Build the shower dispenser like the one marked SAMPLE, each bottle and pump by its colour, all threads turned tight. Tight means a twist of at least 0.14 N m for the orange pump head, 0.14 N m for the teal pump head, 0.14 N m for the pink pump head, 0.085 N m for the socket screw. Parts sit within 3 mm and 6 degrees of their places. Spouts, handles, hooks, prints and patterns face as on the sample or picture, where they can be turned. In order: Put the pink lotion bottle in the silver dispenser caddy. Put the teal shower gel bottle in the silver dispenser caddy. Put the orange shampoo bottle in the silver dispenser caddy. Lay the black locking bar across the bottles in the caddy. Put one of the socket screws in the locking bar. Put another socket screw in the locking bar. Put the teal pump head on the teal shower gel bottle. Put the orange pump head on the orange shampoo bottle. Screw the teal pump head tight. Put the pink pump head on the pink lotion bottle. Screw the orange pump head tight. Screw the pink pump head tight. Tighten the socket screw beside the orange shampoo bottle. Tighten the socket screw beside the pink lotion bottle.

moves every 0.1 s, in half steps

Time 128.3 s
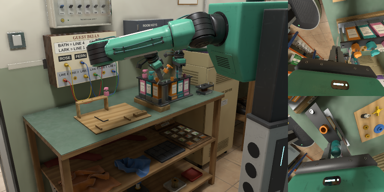C519 R555611665500600500475500597031e646553642 L522597601536590526464488592005e455541506

R502498497500596500500
R502498497500610500500
R504498498500614500500
R504500498500614500500e490524489
R504500498500614500500
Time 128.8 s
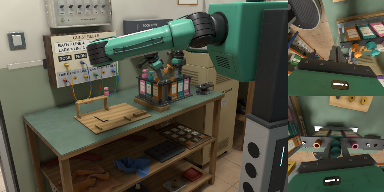C519 R555611665500600500568500574031e646558640 L522597601536590526464488592005e455541506

R504500498500614500500
R504500498498614499500
R503500499498616499500
R504500498499616497500e485526483
R504500498501614498500
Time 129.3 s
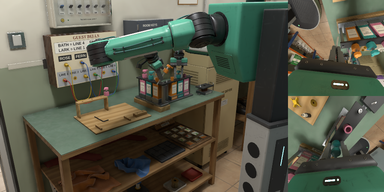C519 R555611665500600500598500479031e644564637 L522597601536590526464488592005e455541506

R504500498501614498500
R504502498500614500500
R504502498498614499500
R504502498499604497500e481524478
R502502497499586497500
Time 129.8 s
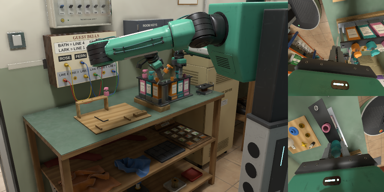C519 R555611665500600501537501407031e642570633 L522597601536590526464488592005e455541506

R503502495498558499500
R503502495498528499500
R504502498498508499527
R502502497
R502500497
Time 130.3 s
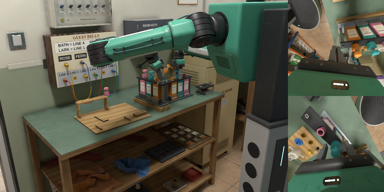C519 R555612665501600500518500402058e641572631 L522597601536590526464488592005e455541507

hold
R503496499500484500500
R503496499499458502500
R503498499499428502500
R503498499502404501500
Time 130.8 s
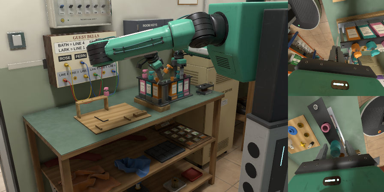C519 R555612665501600500553499415058e642570633 L522597601536590526464488592005e455541506

R503496499502392501500
R503496499500386500500
R503496499499386502500
R503498499499384502500
R503498499499384502500e501480510
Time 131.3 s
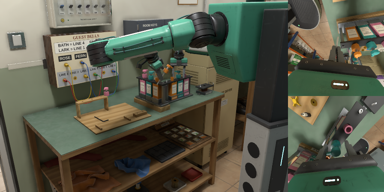C519 R555612665500600500600500501058e644563638 L522597601536590526464488592005e455541506

R503498499500384500500
R501496498500384500500
R503496499500386500500
R503498499499386502500
R503498499499384502500
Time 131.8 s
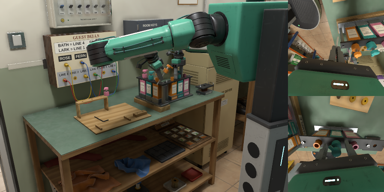C519 R555612665501600500550500587058e645557641 L522597601536590526464488592005e455541506

R503496499499384502500
R503496499499384502500
R504498498500384500500
R501498498502386501500e498488503
R501498498500384500500
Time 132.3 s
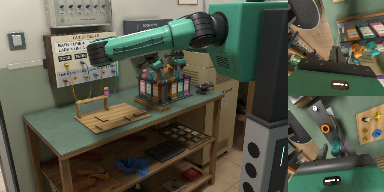C519 R555612665500600501450500587058e646552643 L522597601536590526464488592005e455541506

R501498498499386502500
R501496498499384502500
R504498498500386500500
R504496498500386500500
R503496499500386500500
